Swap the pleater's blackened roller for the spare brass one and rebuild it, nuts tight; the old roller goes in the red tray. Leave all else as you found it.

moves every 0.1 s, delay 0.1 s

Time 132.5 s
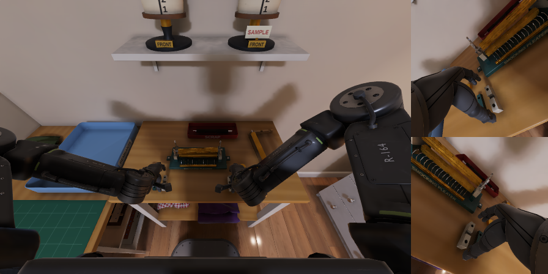C549 R531633304500600500509500600075t513496605i520583606m505583605r492534555l482533550e585544301 L458632305500600500508500400074t513504604i520417605m505417605r492466556l482467550e393552281 E500549

R500517499 L500518498e498518497
R500514499 L500515498
R500509499 L500509499
L501504499
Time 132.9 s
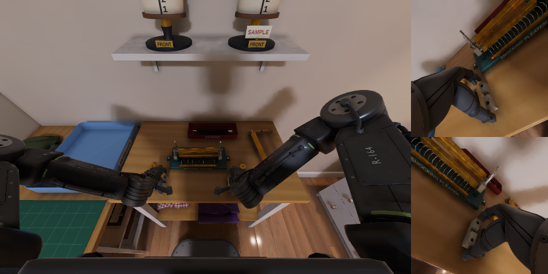C549 R531639304500600500510500599075t513496605i520583606m505583605r492534555l482533550e584549301 L458638304500600500508500400074t513504604i520417605m505417605r492466556l482467550e393558280 E500549

hold
hold
hold
Rt500504500i500496500m500495500 Lt500495500i500507500m500506500
Rt500509500i500490500m500490500
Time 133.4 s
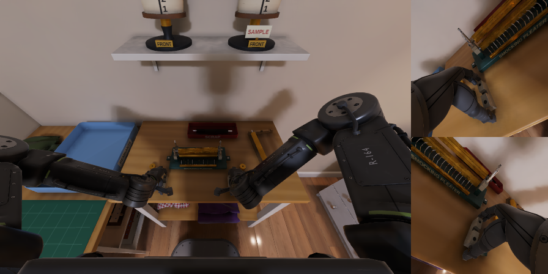C549 R531640304500600500510500599074t513496605i520583606m505583605r492534555l482533550e584550301 L458640304500600500508500400074t513504604i520417605m505418605r492466556l482467550e393559280 E500549

Rt500505501i500498500m500497500 Lt500495500i500507500m500506500
Rt501524499i499490501m500489499r500500498l500500499 Lt500495500i500505500m500505500
Rt500500499i500498500m500497500r500499500l500500501 Lt500495500m500504500
Rt500493499i500502499m500499500r500500501 Lt500487500i499508500m500506500r500500499
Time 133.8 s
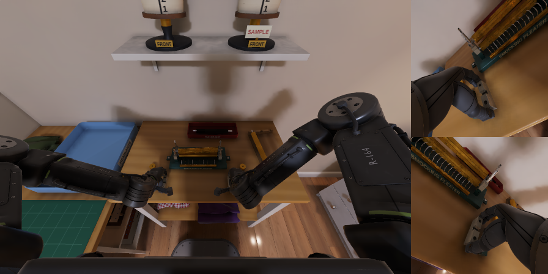C549 R531640304500600500510500599053t513508606i520577606m505571605r492534555l482533549e584550301 L458640304500600500508500400058t513497604i520426605m505426605r492466556l482467550e393559280 E500549

Rt501515499i499489500m500491499r500500499l501500500 Lt501474497i499515499m500512498r500500497l501500498
Rt503545488i499476497m499477494r500500498l501500498 Lt502468494i498519498m500514497
Rt505556477i498469495m499472490 Lt502478497i499515499m500507499
Rt505546482m500484494r500500497l501500498 Lt503485499m500501501r500500498l500500498
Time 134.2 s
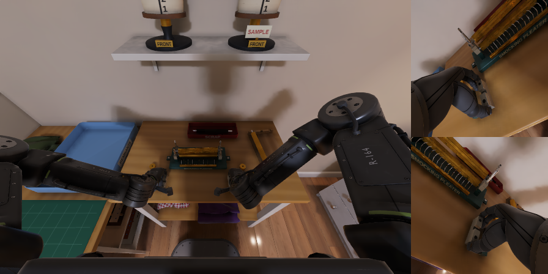C549 R531640304500600500510500599042t511513605i521579605m505556602r492533554l482533549e584550301 L458640304500600500508500400046t511490604i521424605m505439603r492466553l483467548e393559280 E500549

R501495499t508540483i496461494m500490498l501500498 L500495499t504491500i499515500m500496502r500500498
R501488499t508530489i496464496m500499503r500500498e500489499 L500488499t503494500i498513500m500495501r500500498l500500498
R500477501t507522493i496469497m500504504r500500498l500500498e502479498 L500477501t503495500i498511500m500495501r500500498l500499498
R500466504t506514496i497473498m500509504r500500498l500500498e506469495 L500466504t502495499i499509500m500496500r500500498
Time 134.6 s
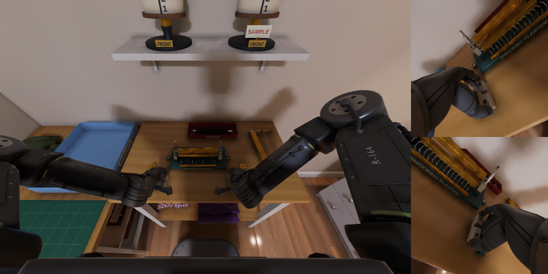C549 R531636304500600500510500599036t512515605i521580605m505546601r492533551l483533546e584546301 L458636304500600500508500400051t513494605i520426605m505434605r492466551l482467546e392557279 E500549

R500457511t504508499i497479500m501512504r500500498e511461491 L500457510t501495500i499508500m500497500r500499499
R501452518t503507499i498482500m500507502r500500498l500500498e514458486 L501452517t500495500i499507500
R501449524t502506499i498485500m500504501r500501498e514455483 L501449524500499500500t500496500i499506500m500498500r499499501l500500501
R500448527t501507500i499487500m500502501r500501499l500501499 L502448527r499500502l500500502
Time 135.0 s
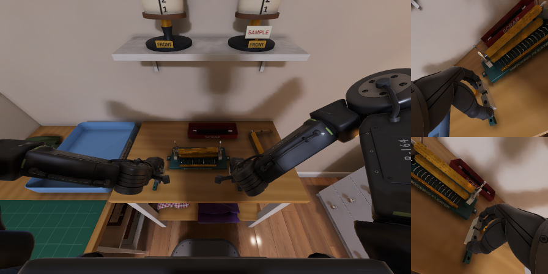C549 R531621310500600500510500599046t514508605i520575605m505557604r492533548l482533544e589533297 L458621310501600500508500400054t513496604i520427605m505431605r492466550l482466545e390547277 E500549

R496454532t500507500i499489500r499502501l500501501 L505453532r500500502
R489465539m500502500l500501502 L512464538i500505500r500500502l500501502
R483478545t500508500i500491500r500500503l500500502e486486501 L518477545t500496500r500500502e523482523
R479489549l500500502e477494508 L523489548
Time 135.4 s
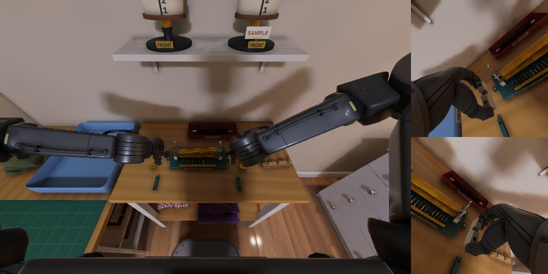C549 R529609321500600500510500599048t514506605i520574605m505559605r491535549l482534545e590524294 L460609321500600500509500400055t513496604i520427605m505430605r492466552l482467547e391541278 E500549

R480497544t500508500r500499502 L522498543l501500501
R484505533r500500502l501499502 L518505533r500500501
R489507520t500507500i499492500m500501501 L512507520
hold
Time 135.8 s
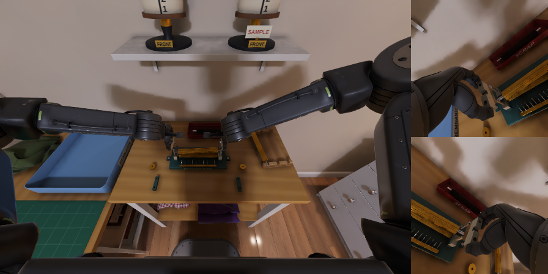C549 R522608335500600499510500599049t513505605i520573606m505559605r492534552l482533547e583523296 L467608335500600499509499400055t513496604i520427605m505430605r492466554l482467548e400537286 E500549

R498502502r500500501l500500501 L502502502
hold
hold
L500500499500499500500
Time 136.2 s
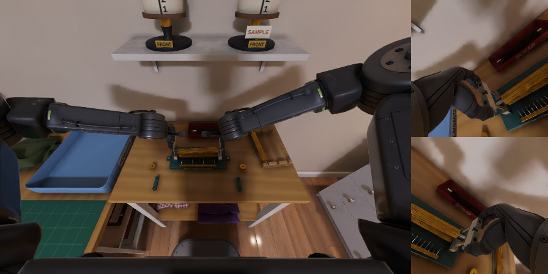C549 R521609337500600500510500599049t513505605i520573606m505560605r492534553l482533549e581525297 L468609337500600500509500400055t513496604i520427605m505430605r492466554l482467548e402538288 E500549

hold
R500501499500501499500 L500500499
R500503499500502499500 L500502500500499500500
R499505498500503499500 L500505500500498500500
